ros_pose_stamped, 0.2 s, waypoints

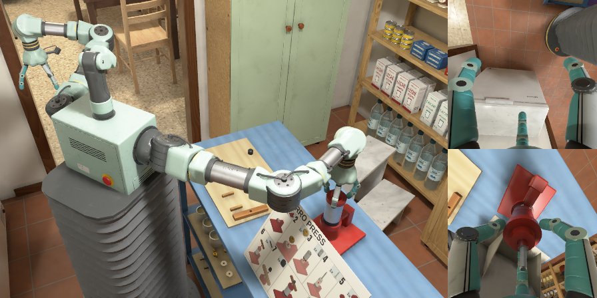R 337 -674 220, 0 0 -100, -37 -93 0, 65, tips 0 -40 147, 35 20 146, -35 20 147. L 223 561 349, 0 0 -100, 0 -100 0, 142, tips 0 82 147, 71 -41 147, -71 -41 147. Base. Camera -704 -867 1246, 66 40 -64, 51 -86 -1
right_pose: {position: {x: 0.3367, y: -0.6738, z: 0.2196}, orientation: {x: -0.982, y: 0.186, z: 0.000, w: 0.001}}
right_gripper: {position: 0.0651}
right_thumb: {thumb_x: 0.0000, thumb_y: -0.0403, thumb_z: 0.1469}
right_index: {index_x: 0.0354, index_y: 0.0203, index_z: 0.1464}
right_middle: {middle_x: -0.0353, middle_y: 0.0200, middle_z: 0.1466}
left_pose: {position: {x: 0.2229, y: 0.5611, z: 0.3487}, orientation: {x: -1.000, y: 0.000, z: 0.001, w: 0.000}}
left_gripper: {position: 0.1421}
left_thumb: {thumb_x: 0.0000, thumb_y: 0.0820, thumb_z: 0.1466}
left_index: {index_x: 0.0711, index_y: -0.0411, index_z: 0.1465}
left_middle: {middle_x: -0.0711, middle_y: -0.0410, middle_z: 0.1465}
base: {forward: 0.0000, left: 0.0000, turn_left: 0.000}

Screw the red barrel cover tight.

right_pose: {position: {x: 0.3367, y: -0.6730, z: 0.2196}, orientation: {x: -0.907, y: 0.421, z: 0.001, w: 0.002}}
right_gripper: {position: 0.0449}
right_thumb: {thumb_x: 0.0000, thumb_y: -0.0194, thumb_z: 0.1408}
right_index: {index_x: 0.0103, index_y: 0.0061, index_z: 0.1374}
right_middle: {middle_x: -0.0107, middle_y: 0.0056, middle_z: 0.1375}
left_pose: {position: {x: 0.2229, y: 0.5612, z: 0.3486}, orientation: {x: -1.000, y: 0.000, z: 0.000, w: 0.000}}
base: {forward: 0.0000, left: -0.0001, turn_left: 0.000}
